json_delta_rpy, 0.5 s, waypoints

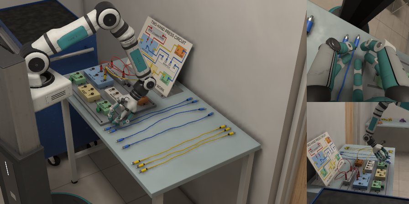R 355 -146 47, -66 25 -71, 54 81 -22, 29, tips 0 -22 147, 21 -7 146, 13 18 146, -13 18 147, -22 -7 147. Base. Camera -770 -1561 1346, 58 59 -55, 71 -70 0

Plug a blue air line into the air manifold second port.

{"arm": {"position": {"x": -19.2, "y": 7.8, "z": -25.8}, "rotation": {"roll": -0.1, "pitch": 0.0, "yaw": 1.4}, "grip": 0.19, "thumb": {"thumb_x": 0.0, "thumb_y": 0.8, "thumb_z": -0.2}, "index": {"index_x": -0.6, "index_y": 0.2, "index_z": 0.1}, "middle": {"middle_x": -0.7, "middle_y": -0.8, "middle_z": 0.2}, "ring": {"ring_x": -0.2, "ring_y": 0.2, "ring_z": 0.0}, "little": {"little_x": 0.1, "little_y": 0.1, "little_z": 0.0}}, "base": {"forward": 0.1, "left": 0.1, "turn_left": 0.0}}
